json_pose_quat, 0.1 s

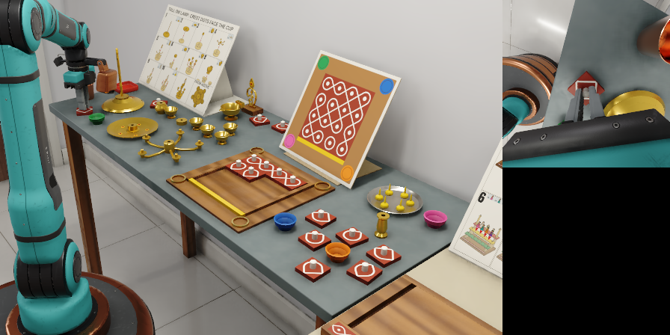R 325 514 26, 0 0 -100, 73 68 0, 12. Camera -83 -1249 703, 45 76 -46, 86 -51 0
{"arm": {"position": [0.325, 0.514, 0.026], "rotation": [0.000, 0.398, 0.917, -0.001], "gripper": 0.012}}

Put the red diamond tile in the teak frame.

{"arm": {"position": [0.325, 0.514, 0.030], "gripper": 0.000}}
